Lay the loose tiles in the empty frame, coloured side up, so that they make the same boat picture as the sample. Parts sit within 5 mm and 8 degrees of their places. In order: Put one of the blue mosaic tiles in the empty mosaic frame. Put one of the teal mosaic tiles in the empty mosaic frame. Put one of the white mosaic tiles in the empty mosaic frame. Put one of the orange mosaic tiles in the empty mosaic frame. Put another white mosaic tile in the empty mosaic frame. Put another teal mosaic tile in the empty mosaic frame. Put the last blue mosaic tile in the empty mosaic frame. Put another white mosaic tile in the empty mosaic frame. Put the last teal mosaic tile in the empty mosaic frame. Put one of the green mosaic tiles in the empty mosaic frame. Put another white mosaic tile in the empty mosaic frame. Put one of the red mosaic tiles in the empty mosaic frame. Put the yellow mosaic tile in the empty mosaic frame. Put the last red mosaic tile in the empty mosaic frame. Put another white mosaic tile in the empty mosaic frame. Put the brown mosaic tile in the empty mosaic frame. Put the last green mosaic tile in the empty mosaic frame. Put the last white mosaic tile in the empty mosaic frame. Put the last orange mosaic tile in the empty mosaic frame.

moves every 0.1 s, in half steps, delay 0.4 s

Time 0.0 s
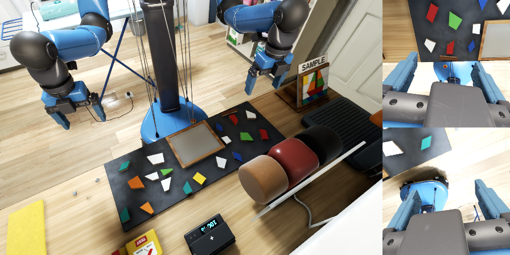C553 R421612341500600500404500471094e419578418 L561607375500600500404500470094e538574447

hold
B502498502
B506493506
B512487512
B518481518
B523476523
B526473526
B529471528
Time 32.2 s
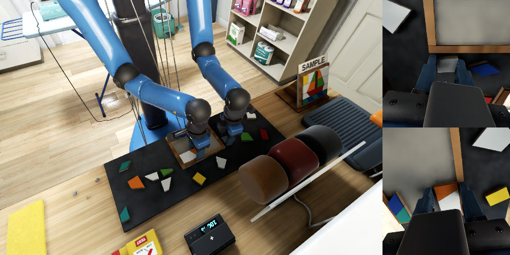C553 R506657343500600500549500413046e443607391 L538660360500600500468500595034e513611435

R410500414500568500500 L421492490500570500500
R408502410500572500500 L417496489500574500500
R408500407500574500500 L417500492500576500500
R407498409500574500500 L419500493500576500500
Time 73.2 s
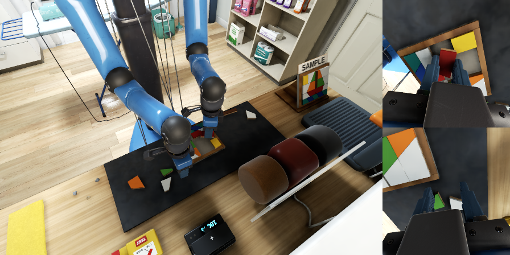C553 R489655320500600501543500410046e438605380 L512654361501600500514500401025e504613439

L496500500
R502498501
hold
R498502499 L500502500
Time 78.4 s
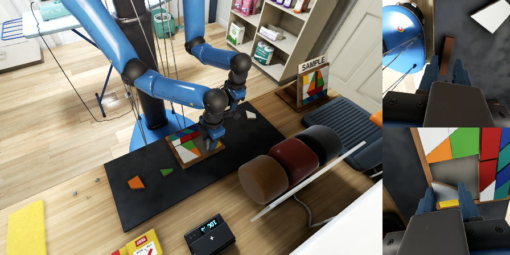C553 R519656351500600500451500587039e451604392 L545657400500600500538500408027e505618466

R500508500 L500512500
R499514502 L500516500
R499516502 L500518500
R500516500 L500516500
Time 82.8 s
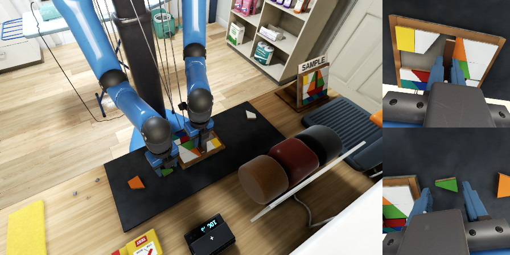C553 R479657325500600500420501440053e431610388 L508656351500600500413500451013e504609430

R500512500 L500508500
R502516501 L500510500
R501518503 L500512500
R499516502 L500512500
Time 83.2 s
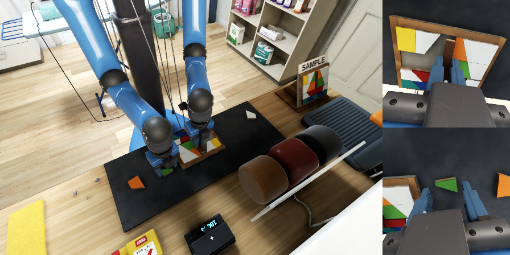C553 R479658325500600500419500441053e431610388 L508656351500600500413500450013e504609430

R500514500 L500512500
R500508500 L498508499
R500502500 L498502496
R500500500
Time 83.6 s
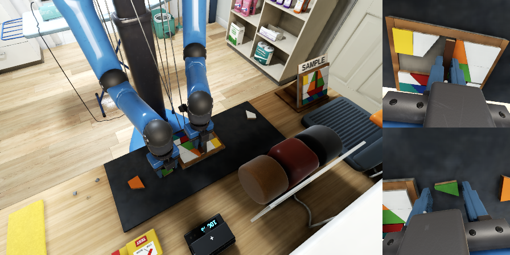C553 R479662325500600500419500441053e431611388 L508659351500600500413500450013e504609430

hold
R500500500500500500481 L500498500500500500514
L500498500500500500507
hold
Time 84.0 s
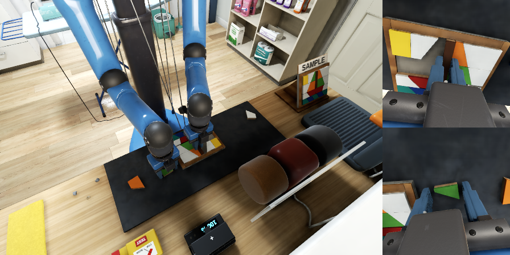C553 R480663325500600500419500441053e431611388 L508660350500600500413500450013e504609430

hold
L500500500
hold
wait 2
R500484500500500500494 L499488502
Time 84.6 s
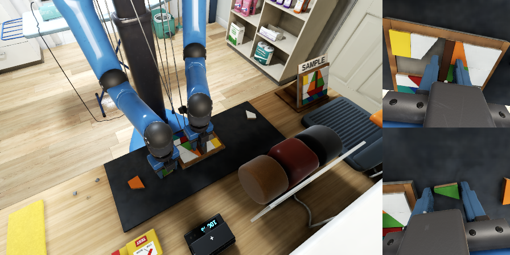C553 R479663325500600500419500441039e431611388 L508660350500600500413500450020e504609430

R502468501500502500500 L502474504500500500533
R507462507500514500500 L516472513500504500500
R519466515500526500500 L534476524500508500500
R534474524500546500500 L560486543500514500500
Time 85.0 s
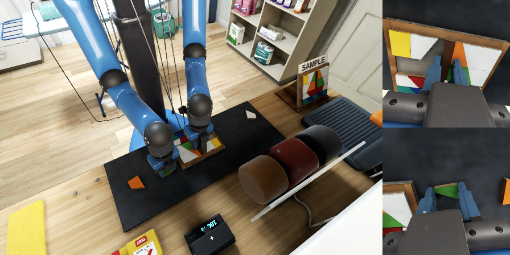C553 R480661325500600500419500441039e431611388 L508658350500600500413500450020e504609430

R546482532500564500500 L582496560500520500500
R554492535500572500500 L594500568500522500500
R557498537500576500500 L599500571500522500500
R556500539500578500500 L600500574500522500500
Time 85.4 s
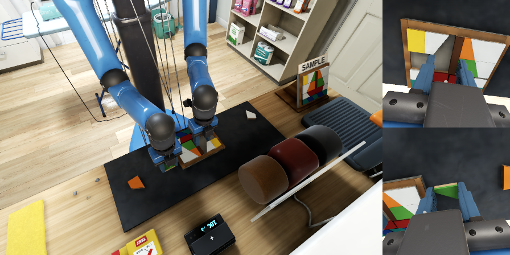C553 R484655328500600500409500459039e433610388 L516654356500600500410500456053e507611434

R556498539500580500500 L600500574501524498500
R556500539501580498500 L601504572501524498500
R556504539501578498500 L601508572501524498500
R553506536500576500500 L598510570501522498500
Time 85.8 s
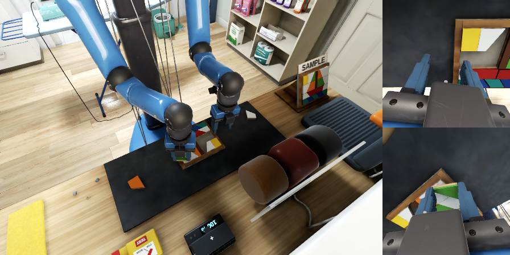C553 R496654336499600500401499516039e438609390 L537654371499600499404499472053e511614445

R549506534500570500500 L589514565503520499500
R538506527498554499500 L568514549501516498500
R524504515498536499500 L544510531500510500500
R510502507501518498500 L521504516
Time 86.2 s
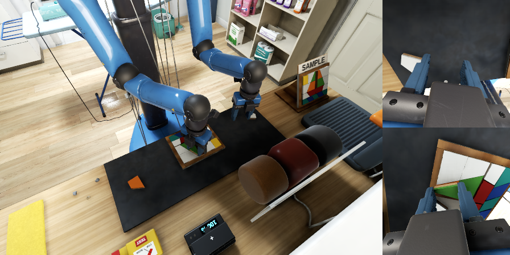C553 R508655345499600500428499569039e445607391 L559655387500600499401500490053e515615451

L507500504501502498500
R500500500
hold
hold
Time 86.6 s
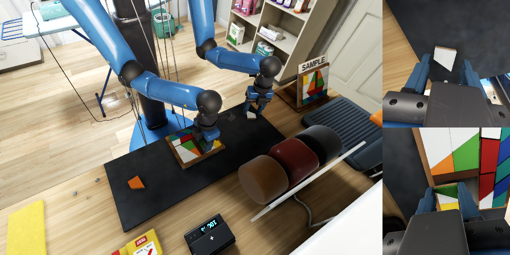C553 R515656349500600500451500587039e448605392 L570657395499600500400499498053e518615453

R499502502 L500506500
R497508501 L498512499
R498512499 L498516499
R500512500 L500518500
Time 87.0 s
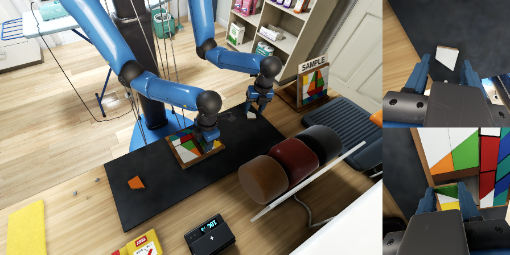C553 R515656349500600500451500587039e448605392 L570658395500600500400500499053e518615453

R500512500 L499516502
R500510500 L500512500
R501506498 L500508500
hold
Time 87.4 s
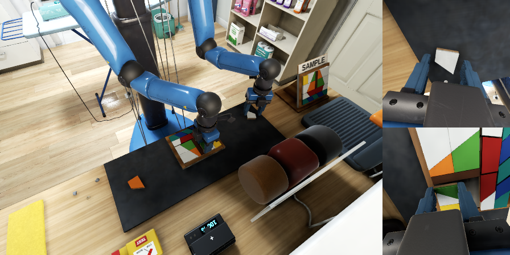C553 R514658349500600500451500587039e448605392 L570661395500600500400500499053e518615453

hold
R500500500499500502514 L500500500500500500481
R500500500499500502507
hold
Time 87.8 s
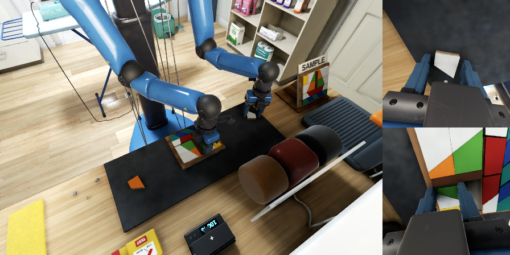C553 R515660348500600500451500587039e448605392 L570663395500600500400500499053e517616454

hold
hold
hold
L500498500500500500494
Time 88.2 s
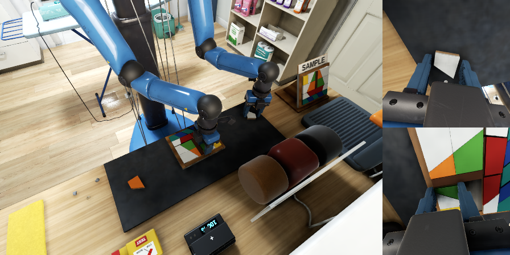C553 R515660348500600500451500587046e448605392 L570663395500600500400500499039e517615454

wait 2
R500488500 L500484500
R497476498500498500507 L498470499500498500500
R484470492500486500500 L485464493500486500500
R464474482500472500500 L470466483500468500500
R439484465501454498500 L451474469500442500500
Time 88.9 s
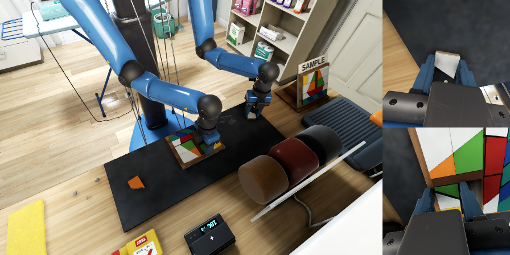C553 R515659348500600500451500587046e448605392 L570662395500600500400500499039e518615453

R419494452501436498500 L434482458500422500500
R406500447500428500500 L425492454500412500500
R404502445499426502500 L423498453500408500500
R404500445499424502500 L424500451500408500500
